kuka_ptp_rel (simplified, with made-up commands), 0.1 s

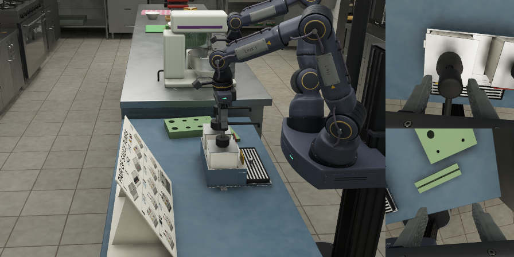R joints 4 -2 -8 108 -21 71 4, 341 -348 271, 0 0 -100, -17 -98 0, 61. L joints -34 30 -15 93 -11 68 27, 442 82 230, -6 -1 -100, 1 -100 1, 48. Torso joints 528. Base. Camera 668 1473 820, -8 -91 -40, -100 8 1

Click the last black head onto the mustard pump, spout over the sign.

L: PTP_REL {A1 -0.25, A2 -1.20, A3 -0.08, A4 -0.73, A5 -0.10, A6 1.94, A7 0.03}
